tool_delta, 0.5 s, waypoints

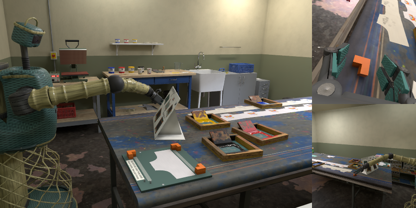R 91 529 1955, 71 63 30, 40 -1 -92, 73. Base. Camera 597, 0 26 97, 100 -1 0

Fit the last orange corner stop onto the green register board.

R488499540500500500500 B500500500
